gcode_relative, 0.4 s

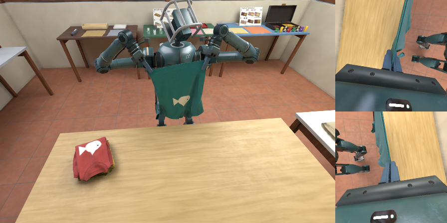R 341 -209 400, 30 54 -79, 93 0 36, 3. L 349 97 402, 32 -42 -85, -94 -1 -35, 3. Base. Camera 1137 -212 842, -71 9 -70, 12 99 1

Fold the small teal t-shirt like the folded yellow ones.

T1 G91 G1 X-0.4 Y-4.8 Z-47.0 A-0.7 B1.4 C-0.5 S3.1
T2 G91 G1 X-1.5 Y-5.6 Z-48.0 A-0.1 B1.5 C-0.3 S0.0
